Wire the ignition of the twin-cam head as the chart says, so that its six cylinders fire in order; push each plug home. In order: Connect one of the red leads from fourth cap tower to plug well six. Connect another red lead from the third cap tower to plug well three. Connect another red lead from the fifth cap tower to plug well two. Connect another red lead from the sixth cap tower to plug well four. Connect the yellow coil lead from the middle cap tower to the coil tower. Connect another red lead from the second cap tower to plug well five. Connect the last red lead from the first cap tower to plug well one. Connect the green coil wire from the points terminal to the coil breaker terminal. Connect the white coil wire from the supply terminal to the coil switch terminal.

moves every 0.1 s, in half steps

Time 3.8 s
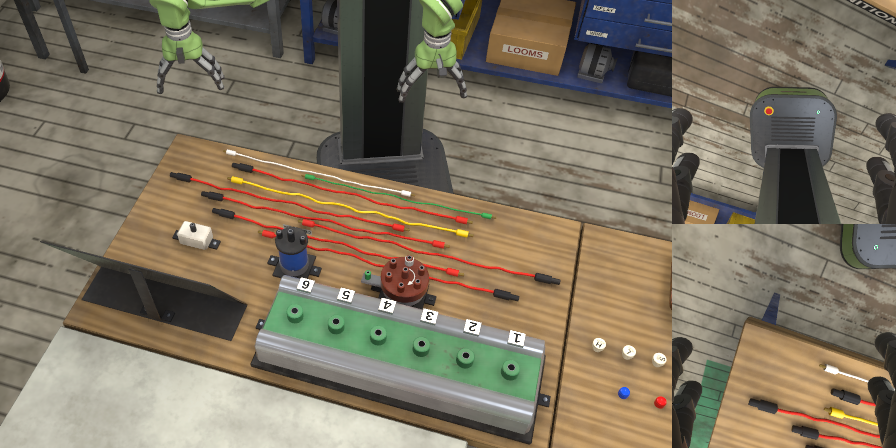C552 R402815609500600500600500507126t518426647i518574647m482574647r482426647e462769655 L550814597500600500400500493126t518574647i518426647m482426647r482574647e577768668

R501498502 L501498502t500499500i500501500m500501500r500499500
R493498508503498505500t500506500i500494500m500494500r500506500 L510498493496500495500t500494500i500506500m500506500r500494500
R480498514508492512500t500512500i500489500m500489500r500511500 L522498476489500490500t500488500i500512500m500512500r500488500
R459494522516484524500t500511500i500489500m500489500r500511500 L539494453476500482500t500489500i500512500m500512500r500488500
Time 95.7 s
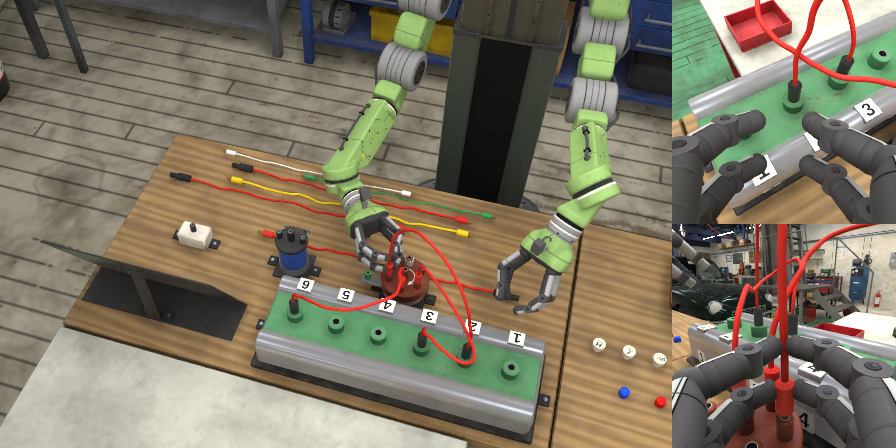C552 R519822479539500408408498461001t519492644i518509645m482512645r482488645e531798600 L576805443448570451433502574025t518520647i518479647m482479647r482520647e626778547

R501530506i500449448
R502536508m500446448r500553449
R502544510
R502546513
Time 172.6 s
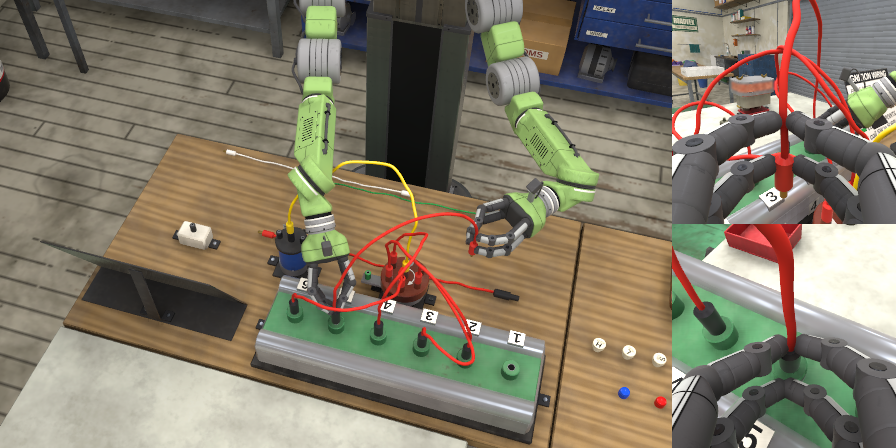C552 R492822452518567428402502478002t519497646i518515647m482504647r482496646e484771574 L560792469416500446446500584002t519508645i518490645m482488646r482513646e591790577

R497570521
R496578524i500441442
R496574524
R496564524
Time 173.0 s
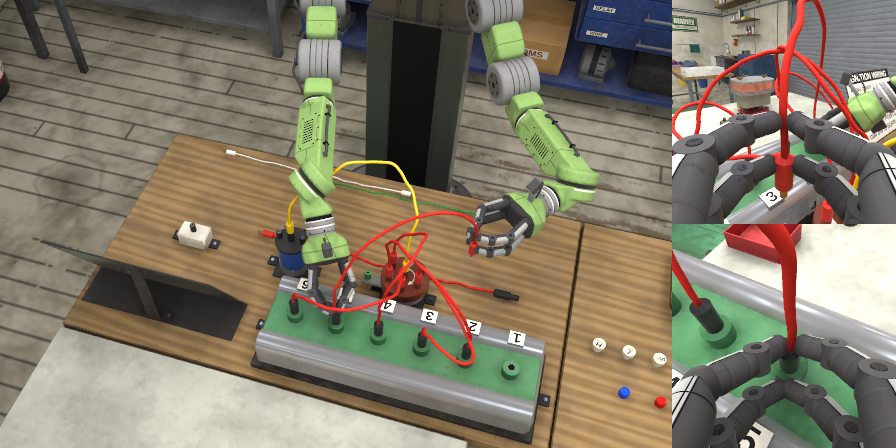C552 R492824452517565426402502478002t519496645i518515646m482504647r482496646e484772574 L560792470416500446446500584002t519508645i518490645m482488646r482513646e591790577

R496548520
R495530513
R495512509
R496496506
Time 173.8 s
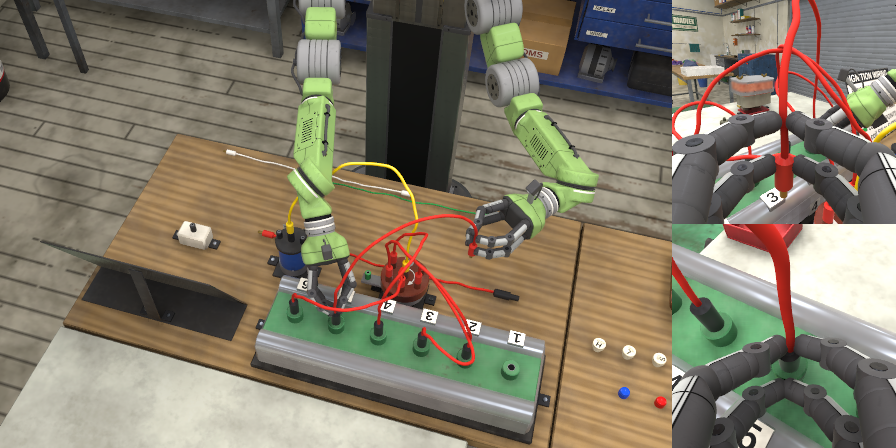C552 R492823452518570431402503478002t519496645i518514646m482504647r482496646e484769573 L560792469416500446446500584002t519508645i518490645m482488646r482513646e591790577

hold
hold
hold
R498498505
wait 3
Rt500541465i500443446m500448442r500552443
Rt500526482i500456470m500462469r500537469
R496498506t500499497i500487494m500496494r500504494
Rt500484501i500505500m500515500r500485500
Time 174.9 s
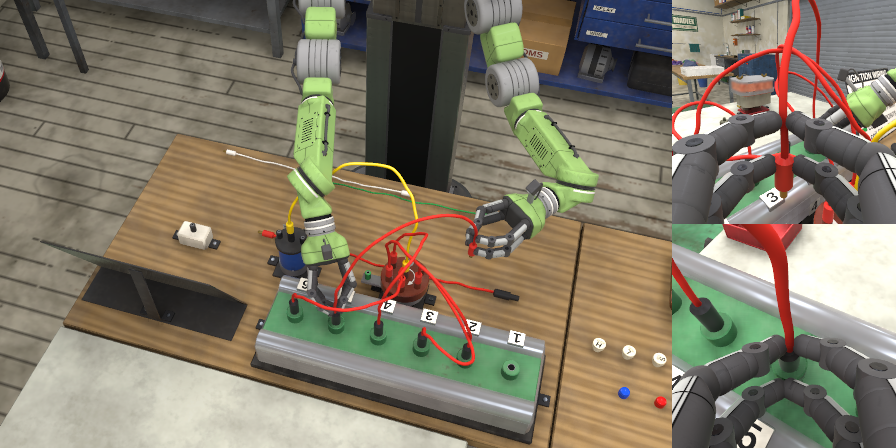C552 R492823452517570431402503478003t519494645i518514646m482505646r482495646e484769573 L560792469416500446446500584002t519508645i518490645m482488646r482513646e591790577

Rt500483501i500508500m500516501r500485501
Rt500485502i500510501m500514502
Rt500495501i500506501r500493501
Ri500501500
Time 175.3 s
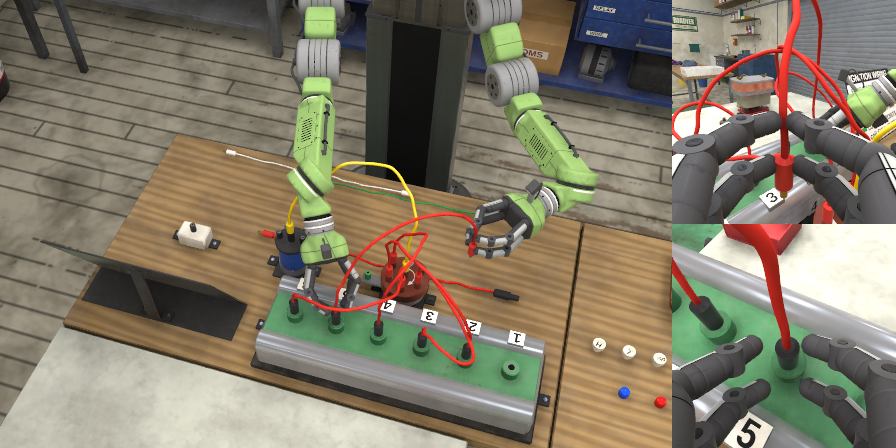C552 R491823453518570431402503478028t519477647i518521647m482520647r482481647e484769573 L560792469416500446446500584002t519508645i518490645m482488646r482513646e591790577

Rt500502500
Ri500499500
hold
Li500529483
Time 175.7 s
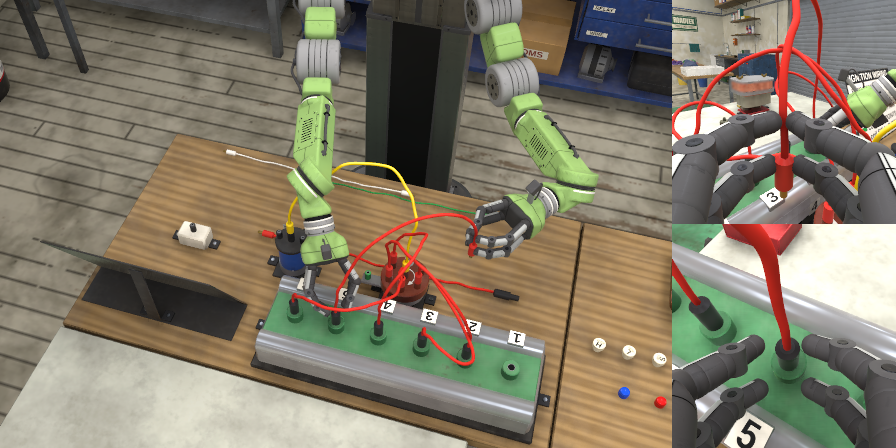C552 R491823452518570431402503478025t519479647i518521647m482521647r482480647e484769573 L560792469416500446446500584002t519508645i518490645m482488646r482513646e591790577

hold
hold
R498494505
R495488513
R492476526
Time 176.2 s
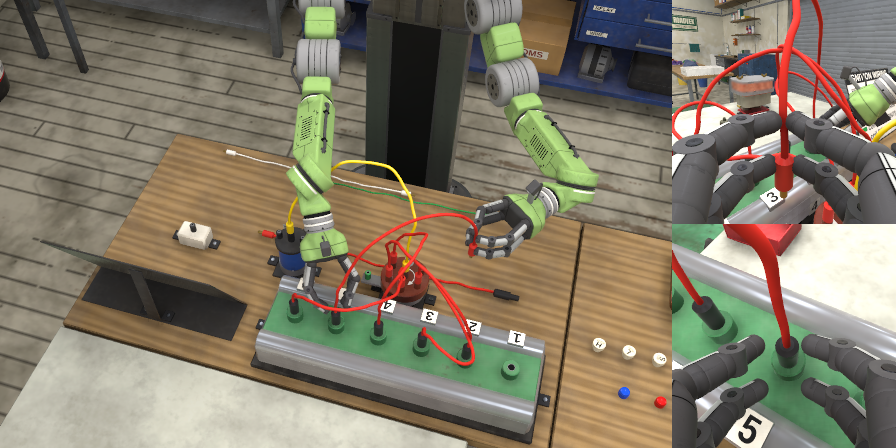C552 R491822454518570431402503478025t519479647i518521647m482521647r482480647e484770574 L560792469416500446446500584002t519508645i518490645m482488646r482513646e591790577

R490460540
R489442547503500501500
R490426545510500502500
R491412533515500504500 L498500505
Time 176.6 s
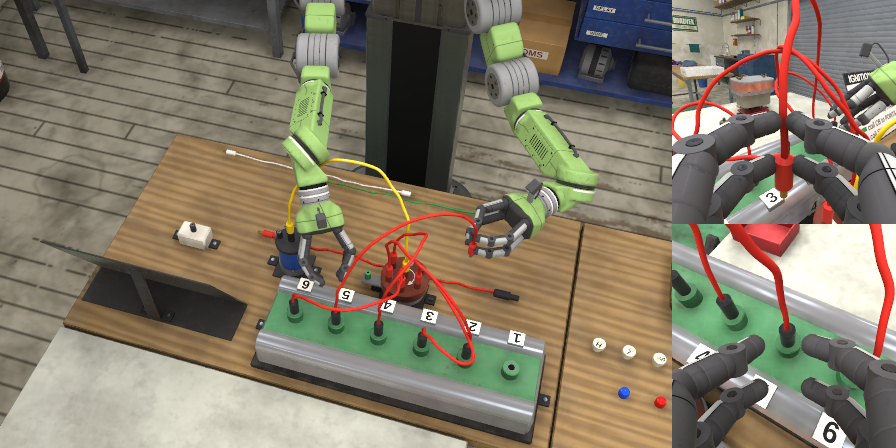C552 R489808463517573434402503479025t519479647i518521647m482521647r482480647e483772581 L560792469416500446446500584002t519508645i518490645m482488646r482513646e591790577

R492400521522500505500 L498504505
R497390512527500505500 L492514511
R498382505529500506500 L484532523
R499382507532498507500 L475548541
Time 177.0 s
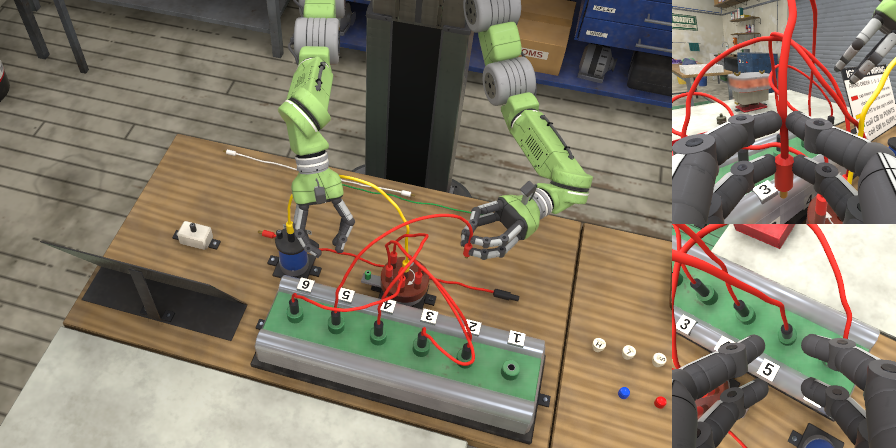C552 R488786465513585449402503479025t519479647i518521647m482521647r482480647e483756574 L558797472416500446446500584002t519508645i518490645m482488646r482513646e590791580

R497380508530498508500 L464558559501500502500
R498384510530500508500e505370440 L457562567
R498392510528500507500 L450558559
R497408508523500507500e504398452 L447546538500500500500
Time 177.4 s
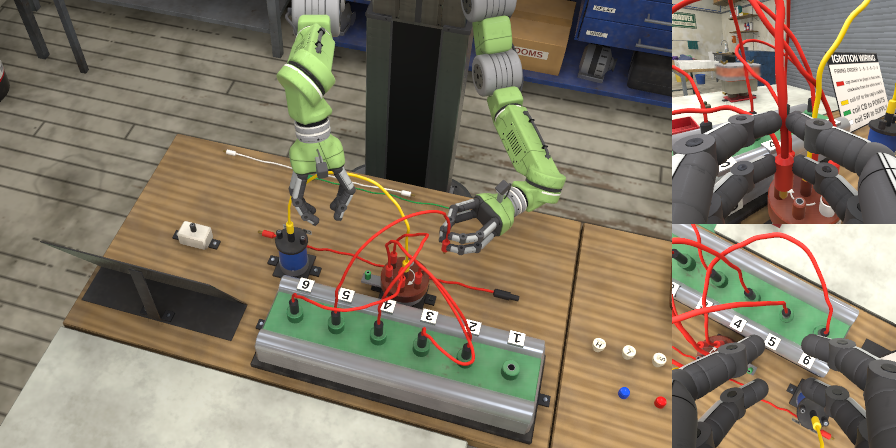C552 R488763467508594468402502479025t519479647i518521647m482521647r482480647e485729563 L548810484416500446446499584002t519508645i518490645m482488646r482513646e585796592

R498434505518500505500e503430463 L446536512
R499458503510500502500e502452477 L450524493
R499480503 L463516487
L478508491
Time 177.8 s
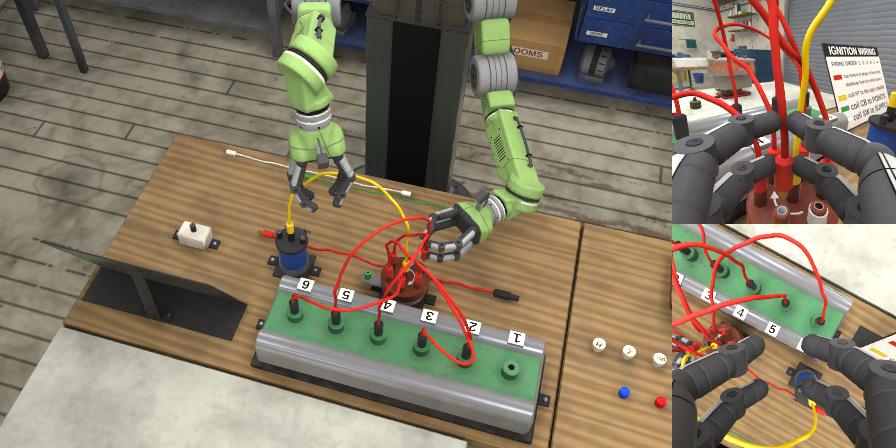C552 R488756467507596474402501479025t519479647i518521647m482521647r482480647e485718558 L539815483416500446446499584002t519508645i518490645m482488646r482513646e583797592

R498496505500500500500 L490502498502500499500
R499496507
hold
L499498503
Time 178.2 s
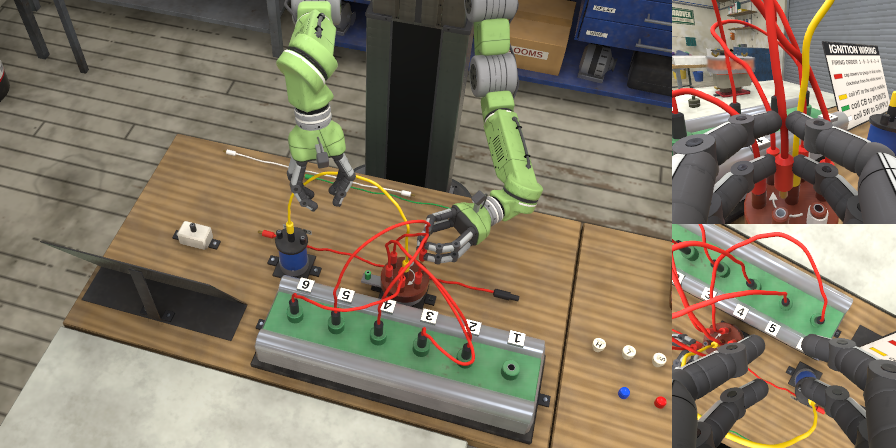C552 R488755467507596474402501479025t519479647i518521647m482521647r482480647e485718558 L539816482416501446446498584002t519508645i518490645m482488646r482513646e583797591

hold
hold
R498500505
R498500505
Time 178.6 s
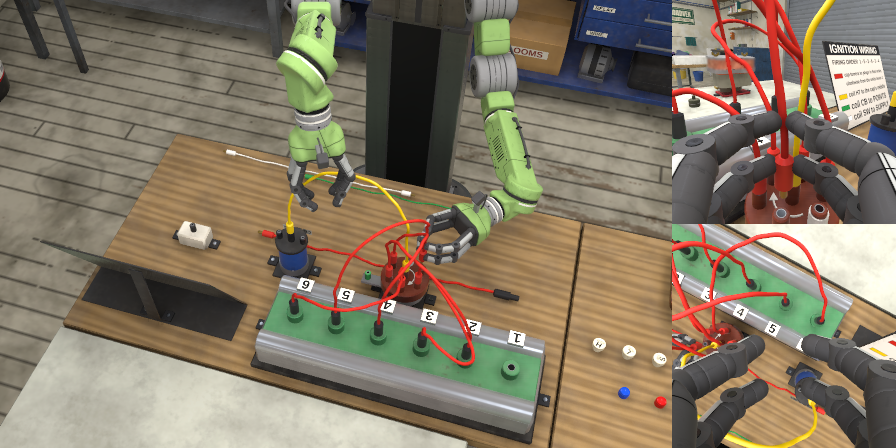C552 R488756467507596474402501479025t519479647i518521647m482521647r482480647e485718558 L538816482416501446446498584002t519508645i518490646m482488646r482513646e583797591

hold
hold
L502504504496500500500
L502510504
L502512504496500500500
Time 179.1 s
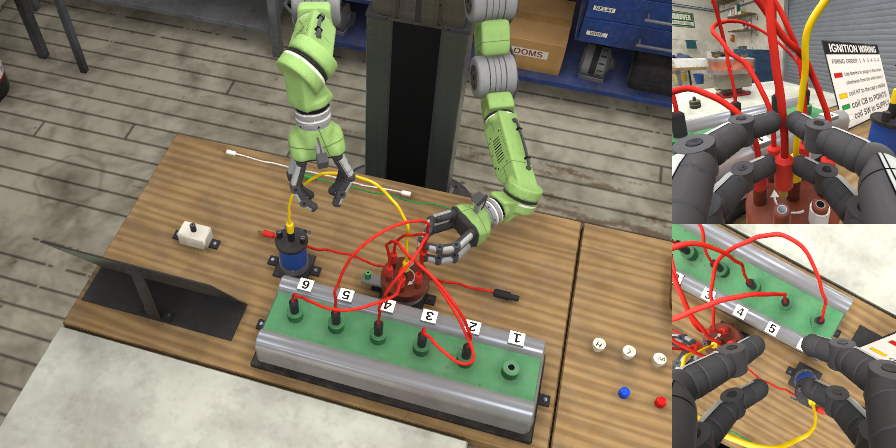C552 R488756467507596474402501479025t519479647i518521647m482521647r482480647e485718558 L539817482416500446446500584002t519508645i518490646m482488646r482513646e583797591

L499510503
L499512503
L499510503
L499508503
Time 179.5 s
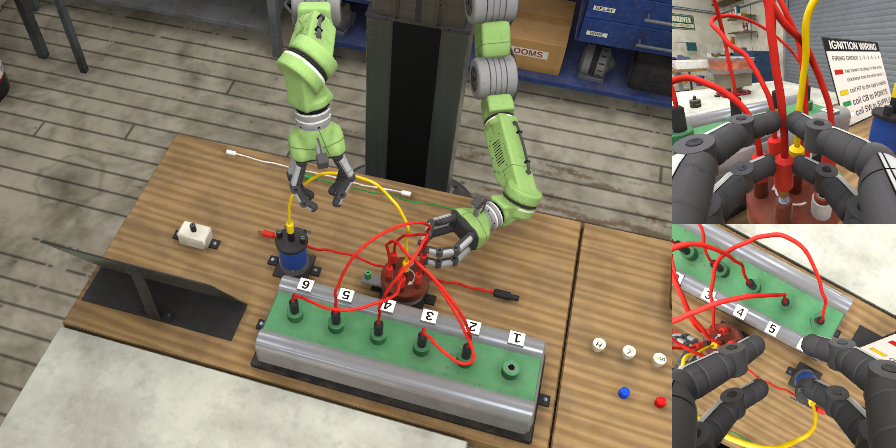C552 R488756467507596474402501479025t519479647i518521647m482521647r482480647e485718558 L539820482416499446446501584002t519508645i518490646m482488646r482513646e583797590

L499508503
L499508503
L499508503
hold
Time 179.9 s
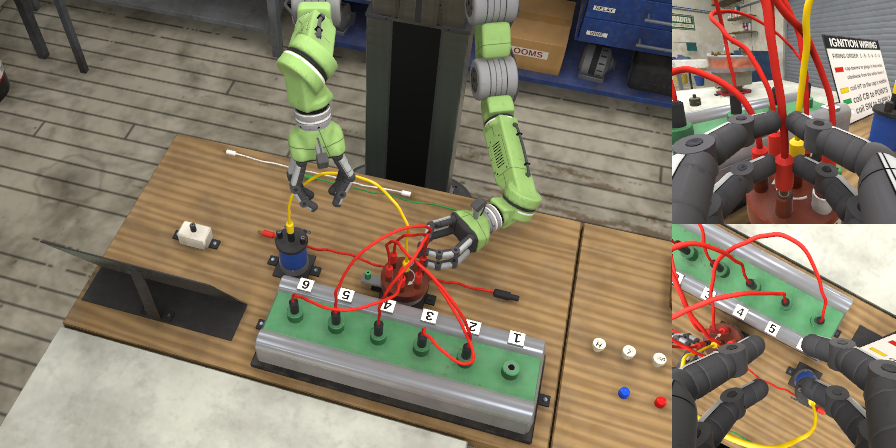C552 R488756467507596474402501479025t519479647i518521647m482521647r482480647e485718558 L539822482416499446446501584002t519508645i518490646m482488646r482513646e583798589

hold
hold
L500512504t499471480i500542468m500544467r500455467
L501520506t499461468i500551449m500554447r500445447
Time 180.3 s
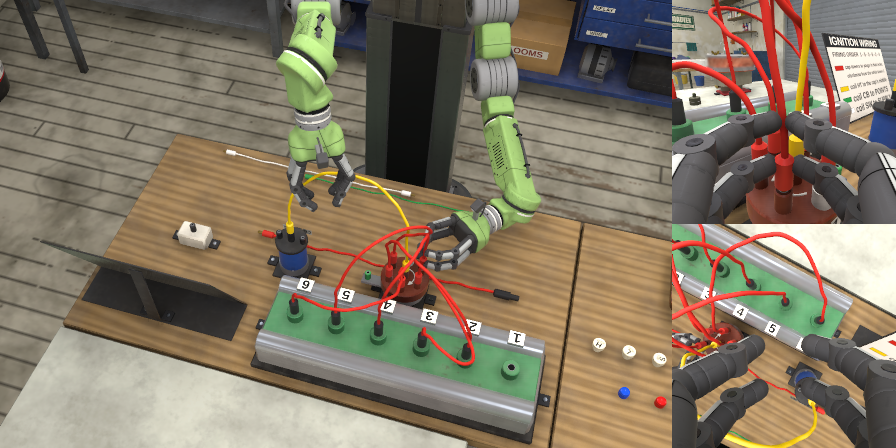C552 R488756467507596474402501479025t519479647i518521647m482521647r482480647e485718558 L539823483416499446446501584001t519508645i518490645m482489646r482513646e583798589

L501526506t500461467i500552447m500554445r500445445
L500532509
L501542511
L502548513
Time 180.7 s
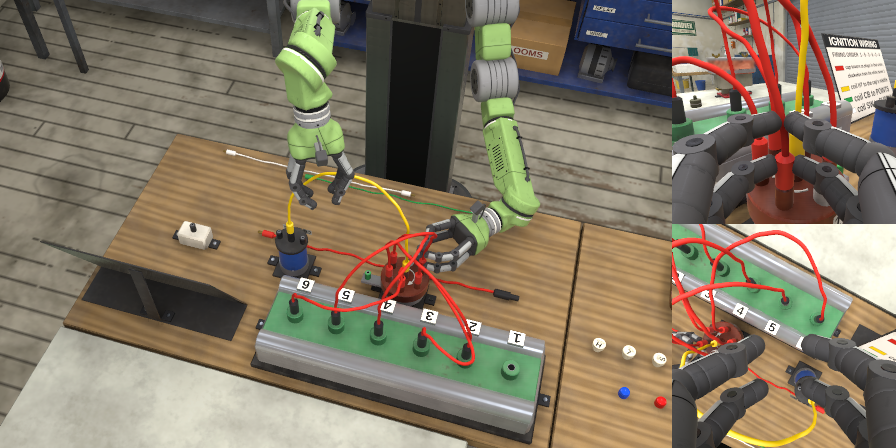C552 R487755468507596474402501479025t519479647i518521647m482521647r482480647e485718558 L539824482416497446446502584001t519507644i518490645m482490645r482513646e584798587

L502544513
hold
L501532511m500553446
L500524509
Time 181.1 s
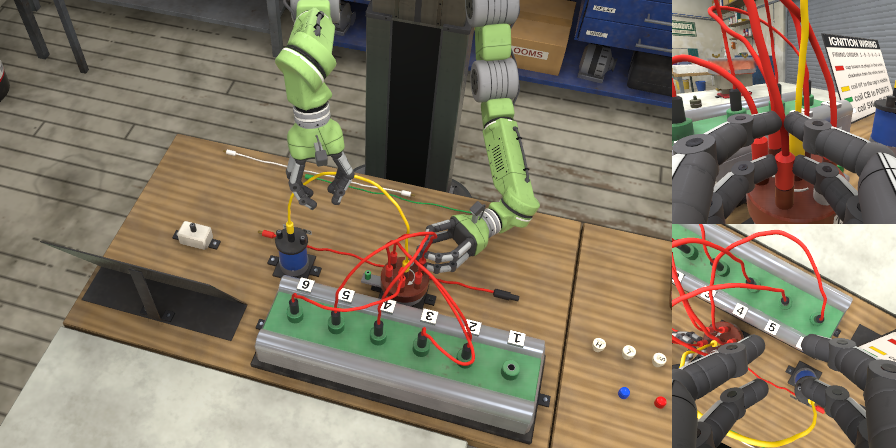C552 R487755468507596474402501479025t519479647i518521647m482521647r482480647e485718557 L539824482416496446446502584001t519507644i518490645m482490645r482513646e584798587

L501516506
R502500499 L501510506
L501508506
hold
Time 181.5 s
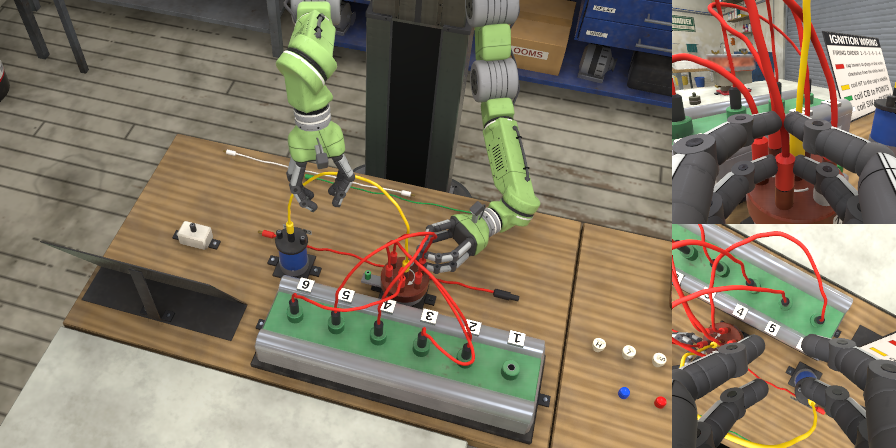C552 R487756467507596474402501479025t519479647i518521647m482521647r482480647e485718558 L539824482416498446446501584001t519507644i518490645m482490645r482513646e584798588

hold
hold
R490504516500498500500t500501500m500499500 L502506508t500462468i500552448m500553447r500445446
R477510531501494502500t500505498i500494498m500493498r500507498 L502504508t500471479i500543465m500545464r500453463
R460518550504486503500t500502500i500498500m500498500r500501500 L501502506t500492495i500517490m500519490r500479489
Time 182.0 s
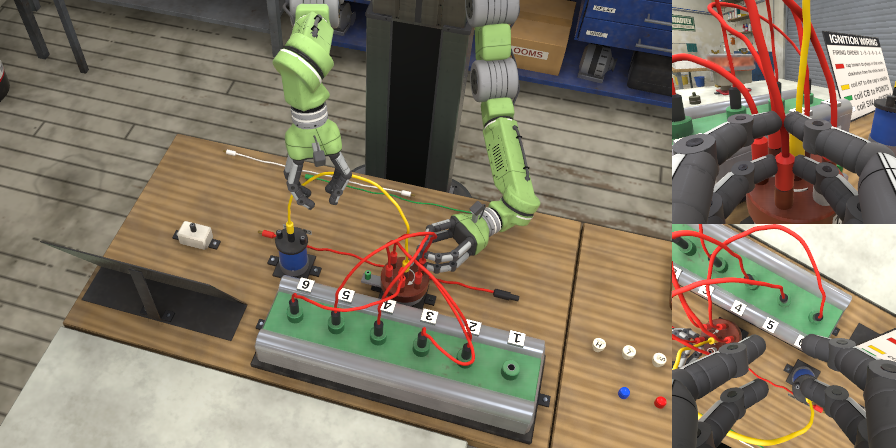C552 R486756469507596474402501478025t519480647i518520647m482520647r482480647e484722560 L539824482416498446446501584001t519507644i518490645m482490645r482513646e583798589

R447522570504480505500t500505499i500493498m500493498r500507498 L501500506t500509502i500494501m500495501r500503500
R435528586506476504500t500499501i500502501m500502501r500498501 Lt499512502i500490501m500491501r500506500
R429530593507474506500i500502501 L501500506t499513503i500488502m500491501r500506500
R432530599507472506500e468548555 L503496505t500507501i500492501m500493500
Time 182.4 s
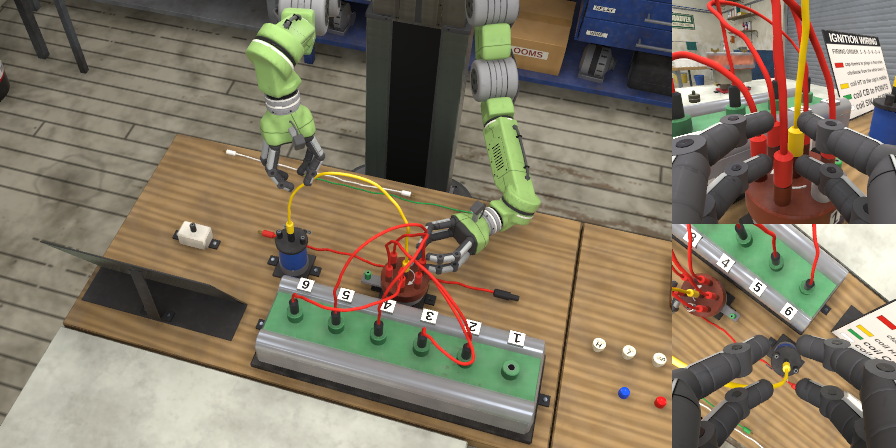C552 R473762486507597478408498461019t519482646i518518646m482517646r482483646e478733570 L539824483416499446446501584020t518519646i518483646m482482647r482518646e584798589

R440530602509470505500e475544559 L508494507t500501500i500498501m500498500r500502501
R450534599510470506500e480534560 L520494515t500498500
R459542590510470506500e490526562 L533490522m500501500r500499500e502498504
R472562577509470505500e496536553 L545490530m500501500e507502519
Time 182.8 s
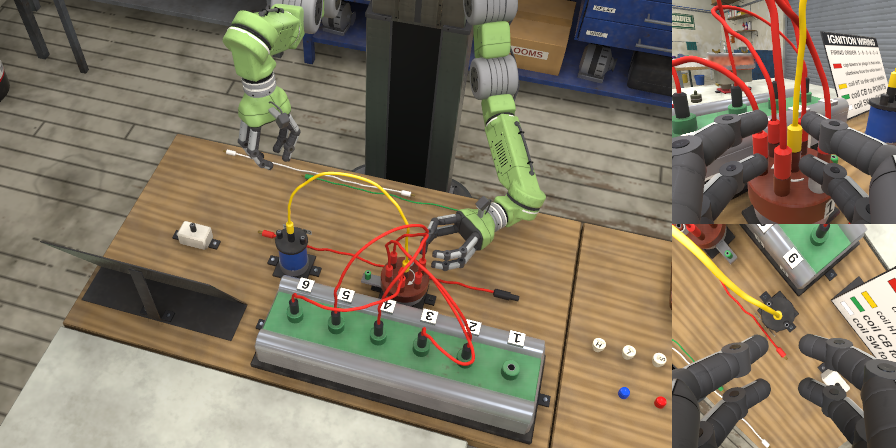C552 R461770507507598484419496442021t519482647i518519647m482518647r482481647e474742584 L543823486416499446446501584022t518519647i518481647m482480647r482520647e584798592

R482582560509470505500e500548542 L553488532502500499500e507504523
R489600543508470507500 L549490528500502496500e506498517
R495610531508470507500e506566522 L540492519500502491500t500502500i500499500m500499500r500501500
R499618525507470506500e508564523 L530496508502504481500
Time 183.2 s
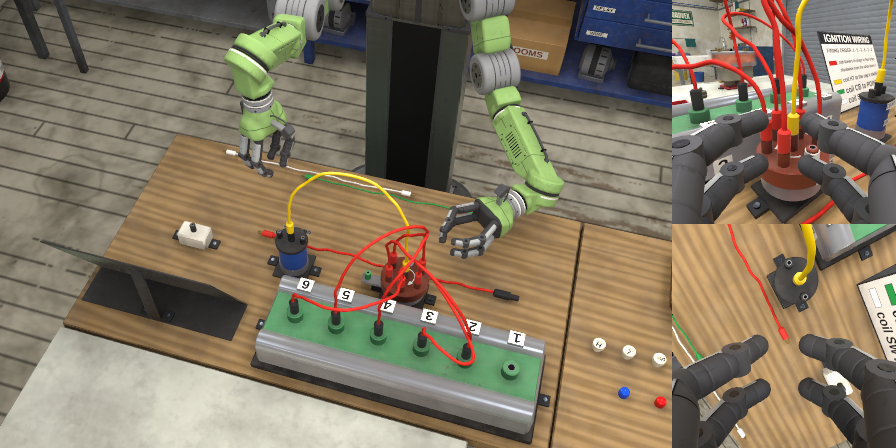C552 R459790517505599490434496425021t519482647i518519647m482518647r482481647e474755592 L553821491415503447447502585022t518519647i518481647m482481646r482519647e585798596

R500620524507472506500e507570519 L521496501502504472500e503496496
R500620524507472506500 L517496499504504467500r500501500e504486494
R502618523505472506500e503540507 L514496498504506463500e503484492
R501614521504474505500 L514496498503506459500
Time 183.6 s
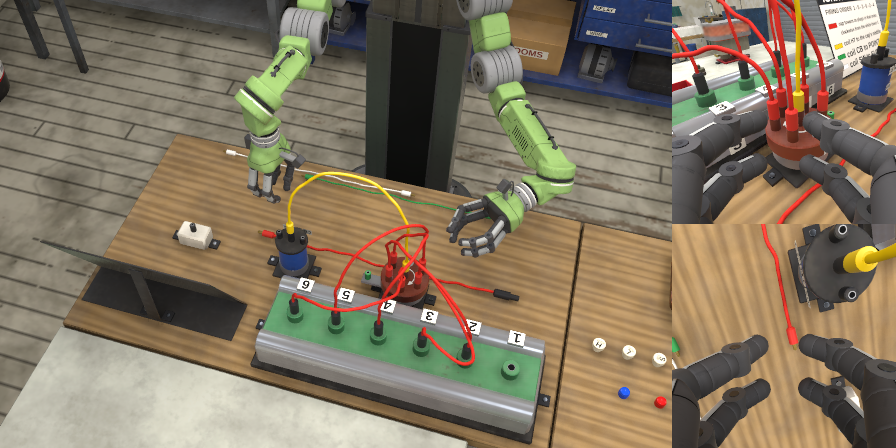C552 R459816521503600497451499413021t519482647i518519647m482519647r482481647e476768597 L557822491417524450451512587025t518521647i518480647m482480647r482520647e586796595

R501612521503476505500 L514498496504506458500
R501600517502482504500 L512500497504506458500
R501580511502488504500 L511498495504506458500
R499558507501492502500 L511498495504506458500
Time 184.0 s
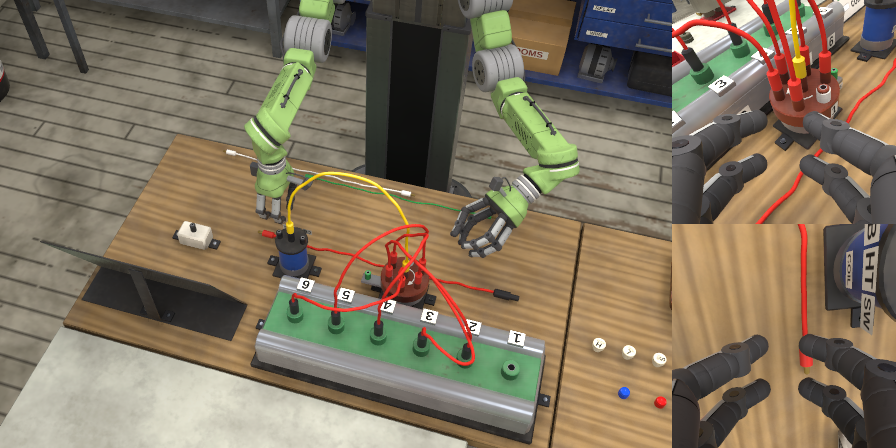C552 R459838524500600500464500407021t519482647i518519647m482519647r482481647e477776600 L560822490426550455461523589025t518521647i518480647m482480647r482520647e586794593

R499536503 L511500495504508458500
R499514503 L511500495504508458500
R501502502 L509500496504506458500
R501498502 L509500496504506458500
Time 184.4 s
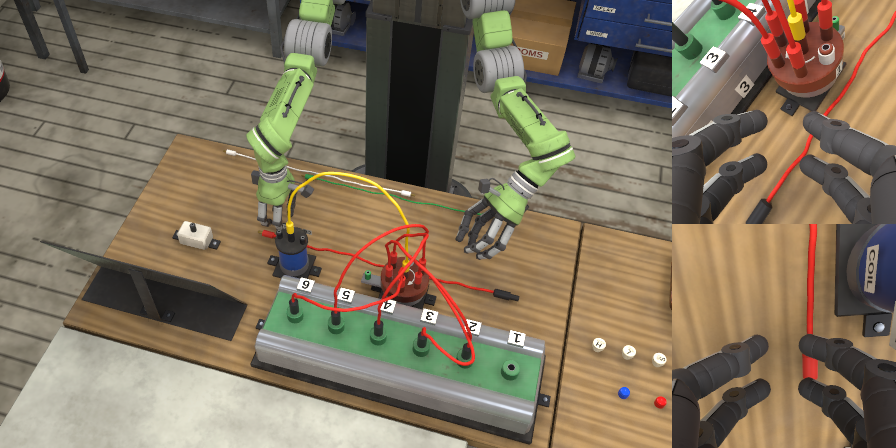C552 R459843525500600500465500406021t519482647i518519647m482519647r482481647e477778600 L563823489441570460472529591025t518521647i518480647m482480647r482520647e585791589

L509500496504506458500
L511502495504506458500
L509502496504506458500
L509502496504506458500
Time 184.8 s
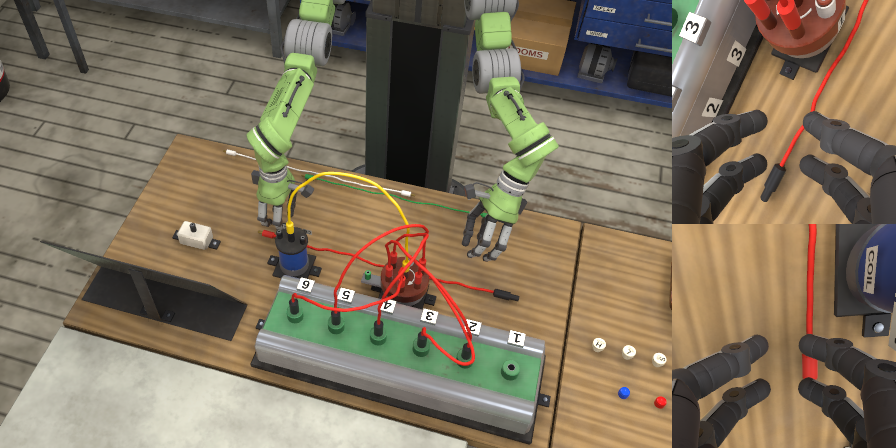C552 R459843525500600500465500406021t519482647i518519647m482519647r482481647e477778600 L566825487467588465488533594025t518521647i518480647m482480647r482520647e583788584

L509502496504506458500
L508502494504506458500
L508502494504506458500
L509502496504506458500
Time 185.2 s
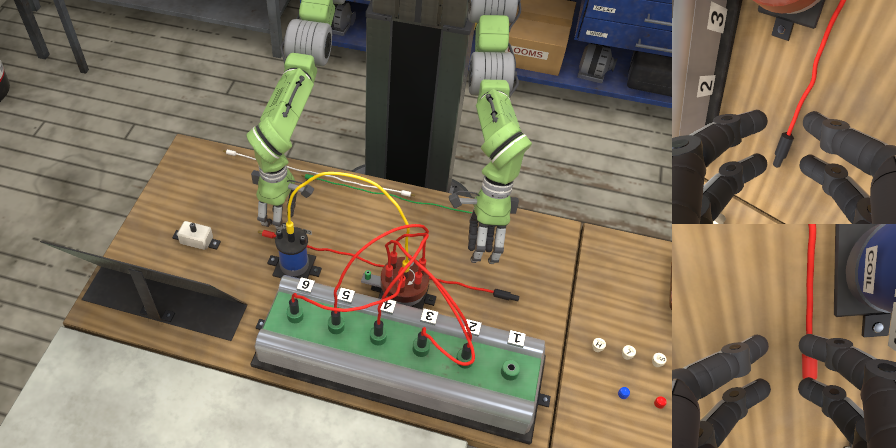C552 R459843525500600500465500406021t519482647i518519647m482519647r482481647e477778600 L569826486494595469502531595025t518521647i518480647m482480647r482520647e579786579

L509504496504506458500
L509506496504506458500
L509504496503506459500
L507504497503506459500
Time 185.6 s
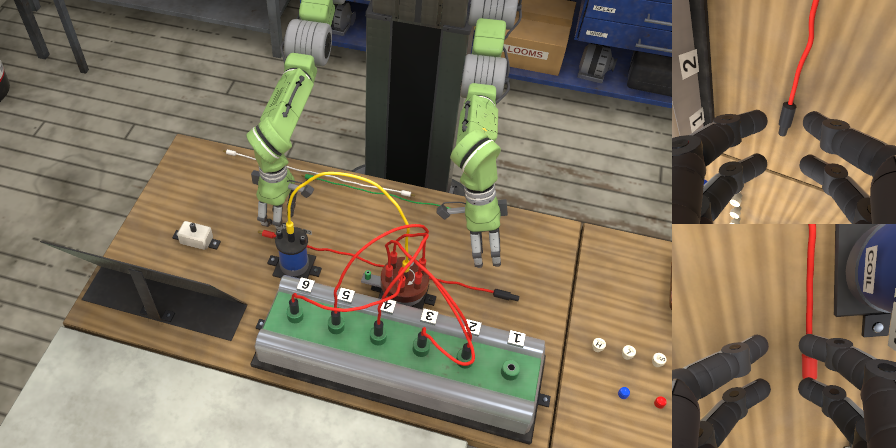C552 R459843525500600500465500406021t519482647i518519647m482519647r482481647e477778600 L572827484522593472515525596025t518521647i518480647m482480647r482520647e574785576

L505504497503506459500
L499508498504506458500
L495510498504506458500
L493514499504506461500
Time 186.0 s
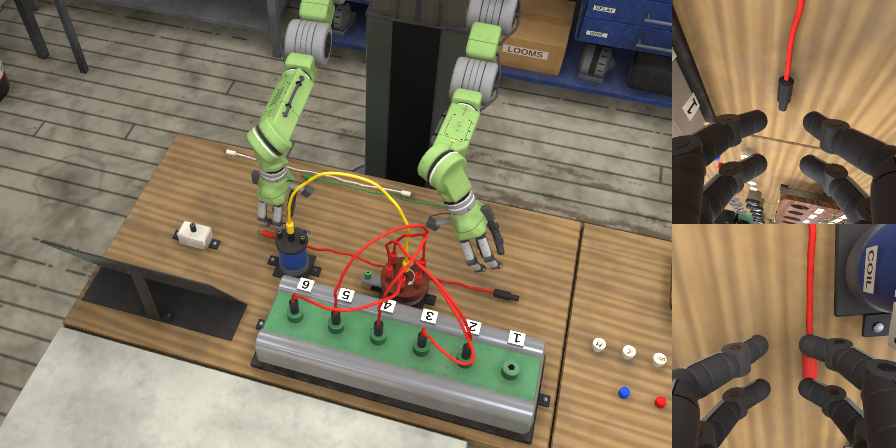C552 R459843525500600500465500406021t519482647i518519647m482519647r482481647e477778600 L573828483549583474526515595025t518521647i518480647m482480647r482520647e568785572

L491520500503504463500
L492530502502504472500
L495538503502504481500
L497538504499502489500
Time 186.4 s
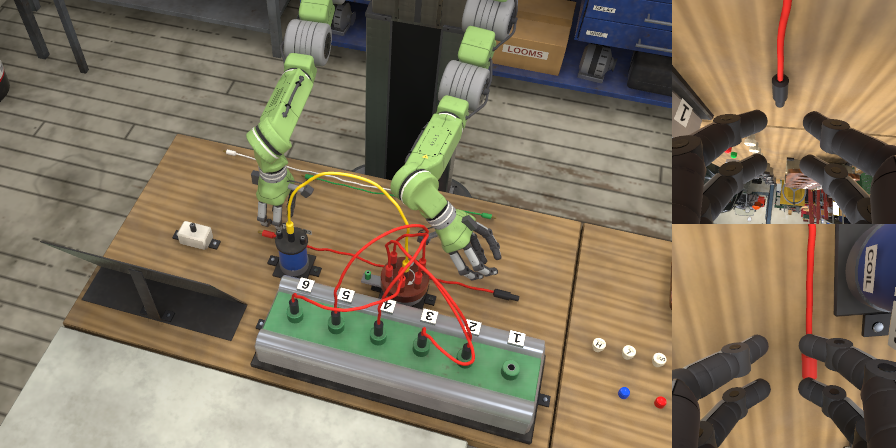C552 R459843525500600500465500406021t519482647i518519647m482519647r482481647e477778600 L572833483564572474531507595025t518521647i518480647m482480647r482520647e563786570

L498530501
L501518502
hold
hold
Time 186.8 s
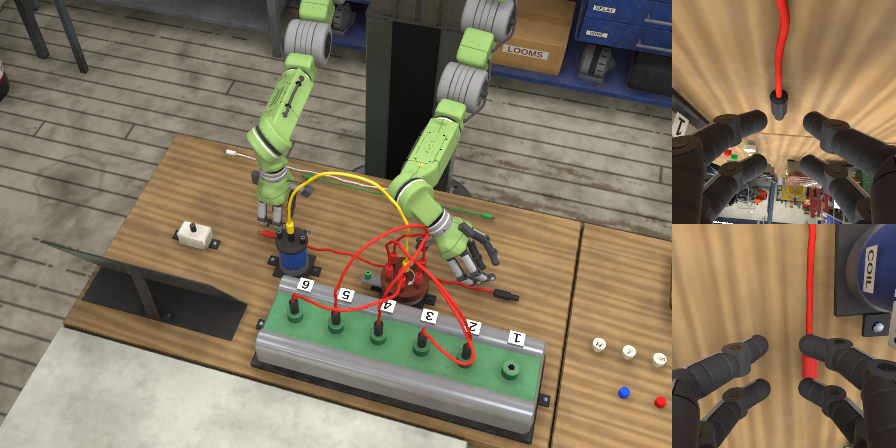C552 R459843525500600500465500406021t519482647i518519647m482519647r482481647e477778600 L571839483566570473531506595025t518521647i518480647m482480647r482520647e563786570

hold
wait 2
R503498501
L503500501
hold
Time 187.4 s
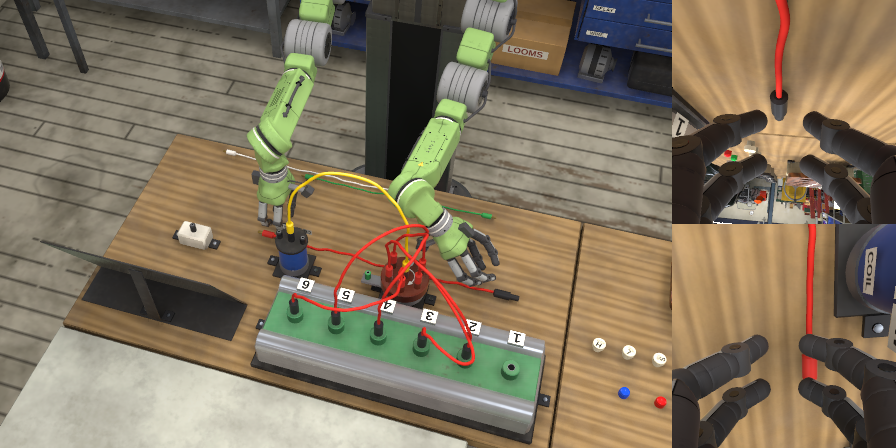C552 R459843524500600500465500406021t519482647i518519647m482519647r482481647e477778600 L572839483566570473532506595025t518521647i518480647m482480647r482520647e563786570

hold
hold
R512492501 L508488503
R526484503 L516480501
R544474504500498500500 L523480498
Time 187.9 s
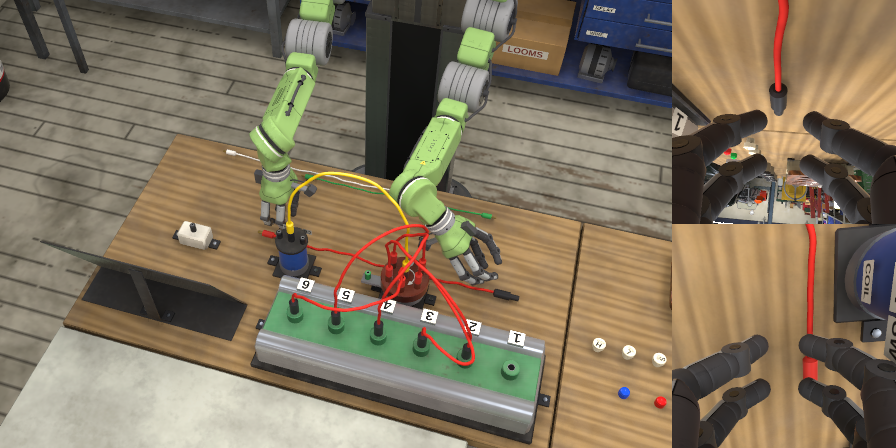C552 R461841525500600500465500406021t519482647i518518647m482519647r482481647e478778601 L573837483566570473532506595025t518521647i518480647m482480647r482520647e564787570

R561466502500496500500 L525488497502500499500
R579466494500494500500 L523498498
R590470484500494500500 L519506498
R588480467500494500500 L511514499
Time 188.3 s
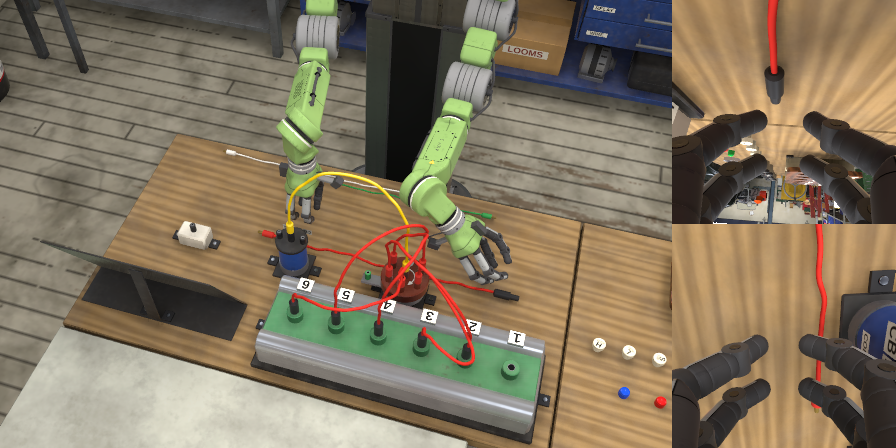C552 R477834523500600499469499405021t519482647i518519647m482519647r482481647e484775601 L578836482566570474532505595025t518521647i518480647m482480647r482520647e565787570

R579492452500492500500 L503518501
R561506447502494499500 L499512503
R544518448502494499500
R527526459
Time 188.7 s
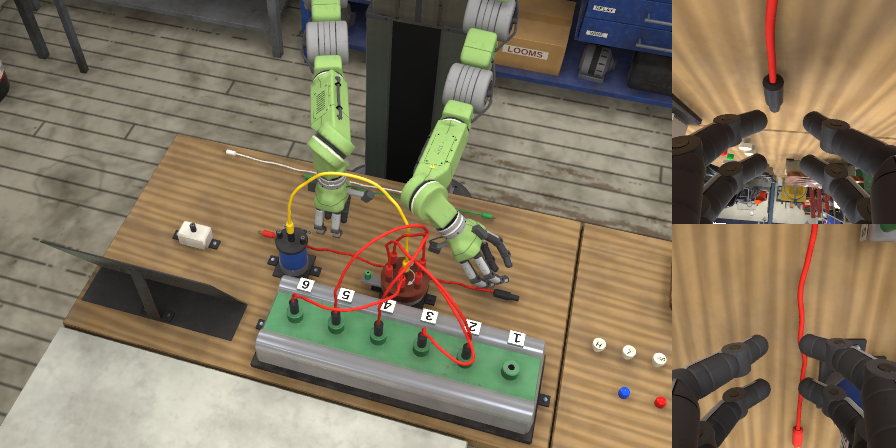C552 R491836512499600501473501404021t519482647i518519647m482519647r482481647e489771589 L578839482566570474532505595025t518521647i518480647m482480647r482520647e565787570

R516530473497498499500
R506528488
R499520498
R497510504
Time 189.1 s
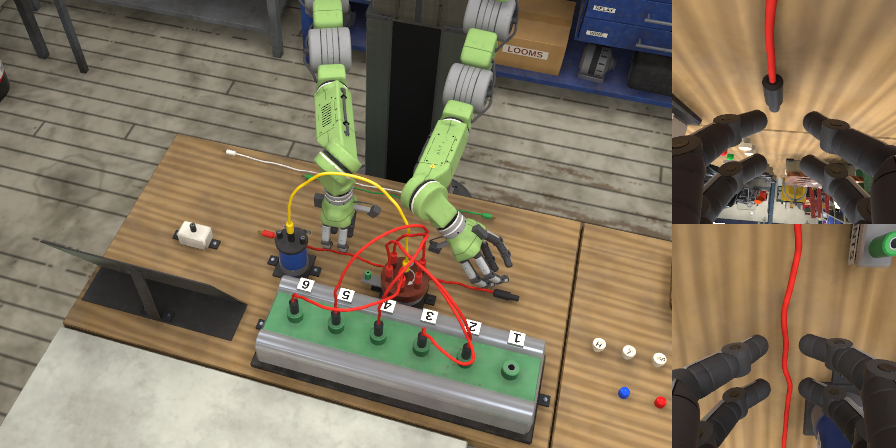C552 R493841508500600501474500403021t519482647i518519647m482519647r482481647e490771585 L578839482566570474532505595025t518521647i518480647m482480647r482520647e565787570

R497504504
hold
hold
R501508502
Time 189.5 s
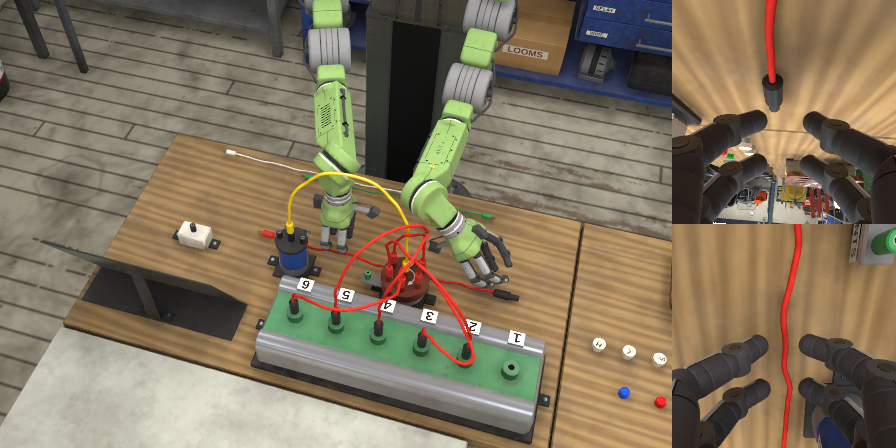C552 R493842508500600500474500403021t519482647i518519647m482519647r482481647e489772585 L578839482566570474532505595025t518521647i518480647m482480647r482520647e565787570

R501518502
R499526503
R499530503
R498532501499498498500
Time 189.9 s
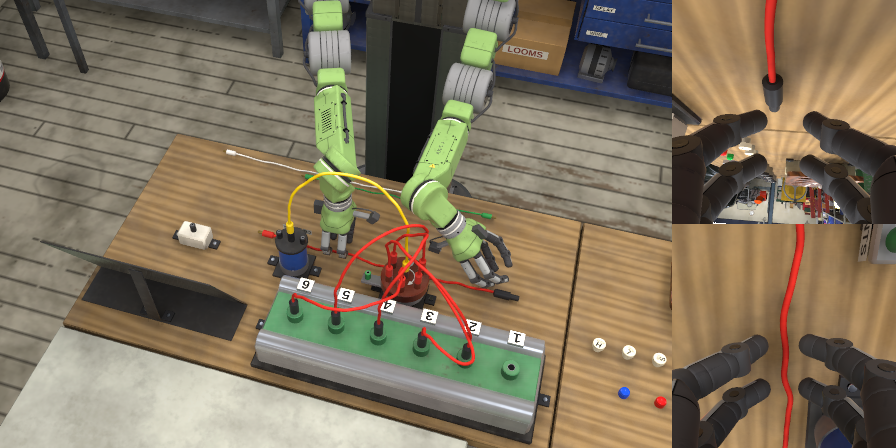C552 R493847508500600500474500403021t519482647i518519647m482519647r482481647e490773584 L578839482566570474532505595025t518521647i518480647m482480647r482520647e565787570

R499532503
R499524503
R500514504
R496506515
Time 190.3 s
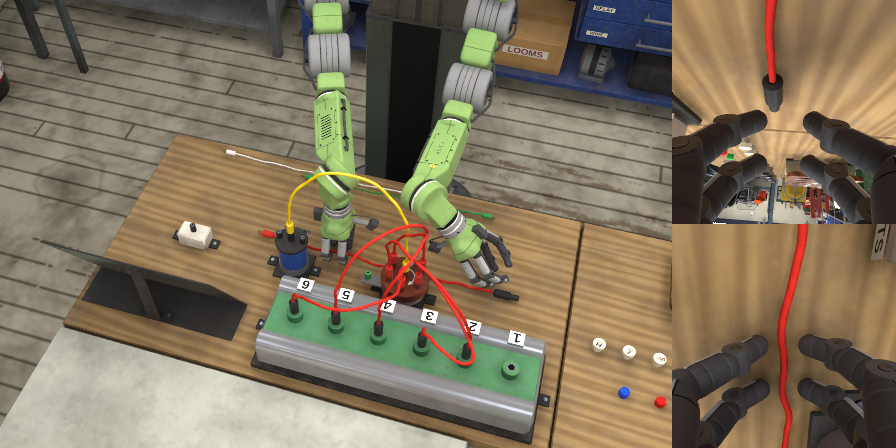C552 R493852507500600500475500403021t519482647i518518647m482518646r482481646e489774584 L578839482566570474532505595025t518521647i518480647m482480647r482520647e565787570

R494506529m500501500
R489506543t500499500m500501500
R482506551
R469506550
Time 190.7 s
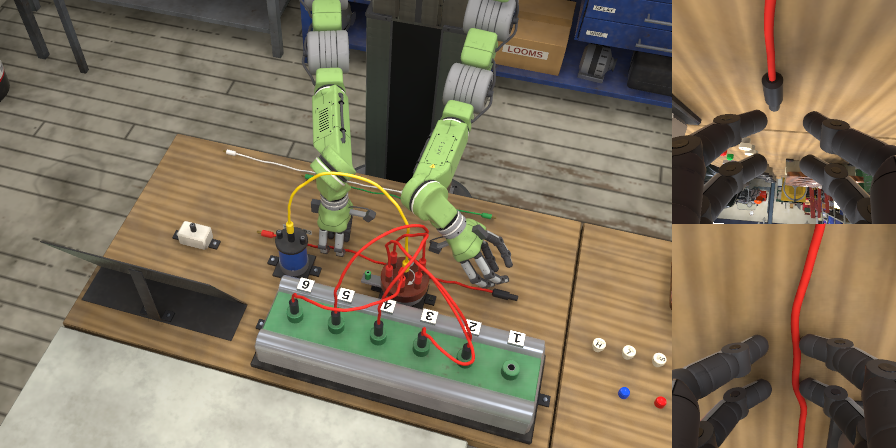C552 R491852513501600499475499403021t519482647i518519647m482519646r482482646e488778591 L578839482566570474532505595025t518521647i518480647m482480647r482520647e565787570

R457506545503502501500t499499500r500498501e485520538
R445506537503504501500t499499500e481518529
R436506533503504501500
R432506530502504499500r500497501
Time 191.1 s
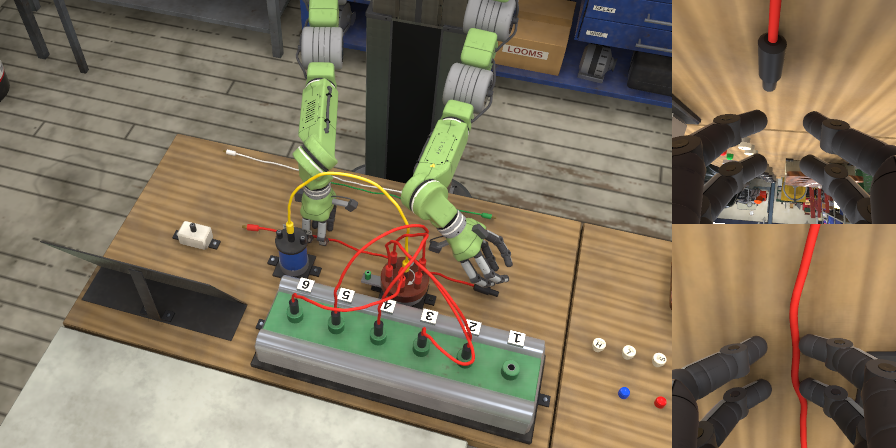C552 R480852521500600499473500404022t518481646i518519646m482519646r482482646e484781598 L578839482566570474532505595025t518521647i518480647m482480647r482520647e565787570

R433506532500504500500m500500501
R443506529501504502500
R456504523
R474496515t501500500i500501500r500497501
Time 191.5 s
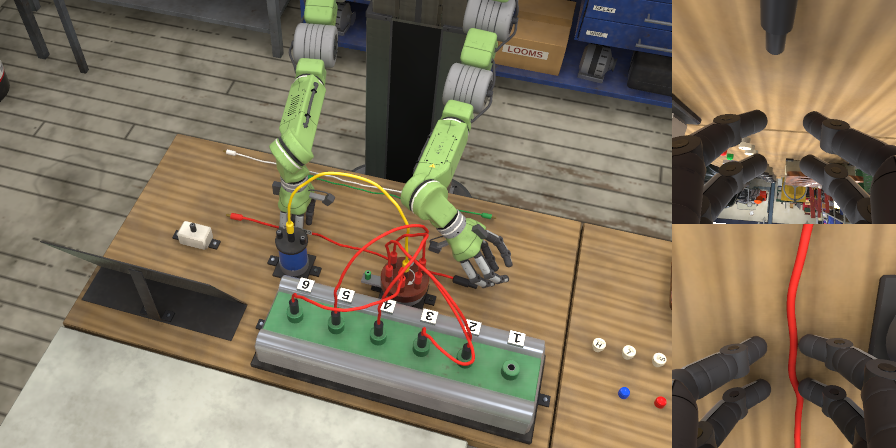C552 R468852526500600499471499404022t518481646i518519647m482518647r482481646e481782602 L578839482566570474532505595025t518521647i518480647m482480647r482520647e565787570

R485486510r500497501
R477474508r500499500
R463466511r500501500
R440468518m500500499
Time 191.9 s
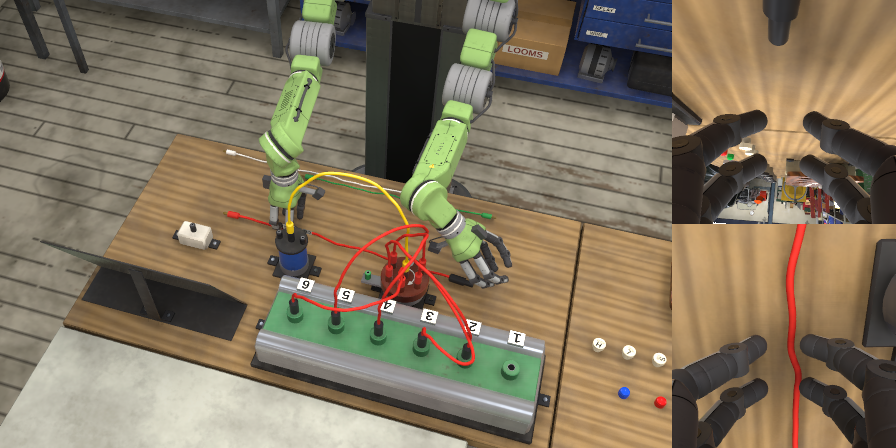C552 R463848528500600500471500404023t519481646i518520647m482519647r482479647e479781604 L578839482566570474532505595025t518521647i518480647m482480647r482520647e565787570

R424476521i500499500
R418482523
R420482522
R437486517
